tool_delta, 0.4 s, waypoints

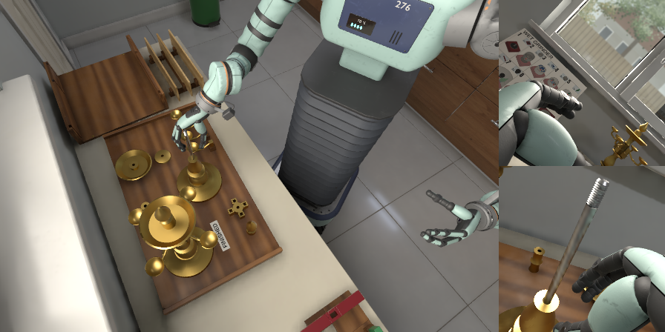R -137 654 426, 2 93 -36, -99 -4 -14, 34, tips 13 16 104, 18 63 105, 3 62 105. L 396 580 216, -92 -9 37, 37 9 93, 81, tips 13 10 103, 18 -89 104, 3 -89 105. Camera 829, 2 87 49, 100 -2 0

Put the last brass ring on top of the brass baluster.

R498501496500500500501t500499500i500501500m500500500 L500500500500500500500
